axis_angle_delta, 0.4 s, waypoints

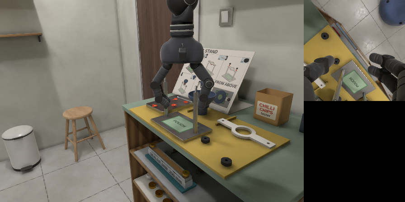R 708 -339 186, -1 1 -100, -46 89 1, 76, tips 0 -57 177, 15 41 172, -15 41 172. Base. Camera 232 -606 386, 74 58 -34, 60 -80 -5

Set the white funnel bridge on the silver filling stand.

position: 8.2 -7.2 -3.9; rotation: -0.02 -0.06 1.00 16.0; gripper: 4.9; thumb: 0.0 1.8 -1.5; index: 0.0 -1.0 -1.2; middle: 0.0 -1.0 -1.2
base: 0.0 0.0 0.0
